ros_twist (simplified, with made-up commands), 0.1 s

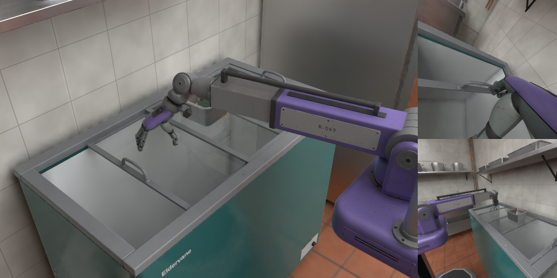R 734 254 941, 0 0 -100, 57 82 -1, 93, tips 15 -10 122, 21 103 119, 4 105 123, -13 106 120, -28 102 98. Camera -172 977 1779, 56 -59 -58, -74 -67 -3

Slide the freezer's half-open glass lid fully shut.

twist: {linear: {x: 0.000, y: 0.008, z: -0.127}, angular: {x: 0.00, y: 0.00, z: 0.00}}
gripper: {position: 0.093}
thumb: {thumb_x: 0.000, thumb_y: 0.000, thumb_z: 0.000}
index: {index_x: 0.000, index_y: 0.000, index_z: 0.000}
middle: {middle_x: 0.000, middle_y: 0.000, middle_z: 0.000}
ring: {ring_x: 0.000, ring_y: 0.000, ring_z: 0.000}
little: {little_x: 0.000, little_y: 0.000, little_z: 0.000}
